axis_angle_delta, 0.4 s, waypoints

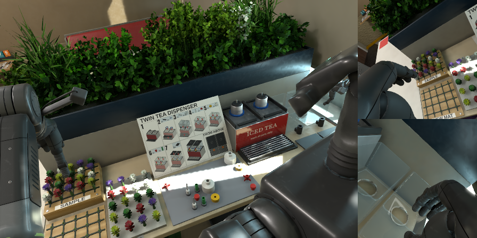R 448 -725 954, 27 -1 -96, 96 -3 27, 34, tips 15 22 124, 21 71 125, 4 71 125, -12 72 122, -28 74 109. L 376 462 1314, 0 0 -100, -100 0 0, 96, tips 15 12 123, 21 -106 124, 4 -106 125, -13 -107 122, -28 -104 102. Base. Camera -143 393 1670, 74 -36 -56, -51 -85 -13

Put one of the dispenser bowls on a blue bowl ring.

right position: -0.2 0.0 -7.8; rotation: 0.61 0.79 0.01 0.1; gripper: 3.4; thumb: 0.0 0.0 0.0; index: 0.0 0.0 0.0; middle: 0.0 0.0 0.0; ring: 0.0 0.0 0.0; little: 0.0 0.0 0.0
left position: 0.0 0.0 0.0; rotation: -0.97 -0.24 -0.01 0.1
base: 0.0 0.0 0.0
